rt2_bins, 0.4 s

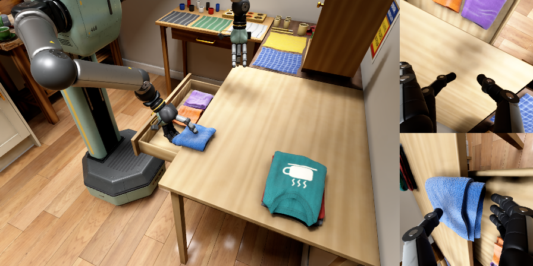R 581 -174 805, 69 1 -73, -73 0 -69, 93, tips 0 -56 145, 23 55 147, 0 54 147, -23 55 146. L 662 253 941, 10 -18 -98, -32 92 -20, 40, tips 0 30 145, 23 -101 131, 0 -28 147, -23 -102 129. Base. Camera 905 -811 1508, -27 66 -70, 92 38 1

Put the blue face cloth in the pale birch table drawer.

0 146 128 131 128 128 128 65 128 128 128 128 128 128 128 128 128 128 128 128 128 128 128 128 128 128 175 128 128 128 128 128 128 128 128 128 128 128 128 128 128 128
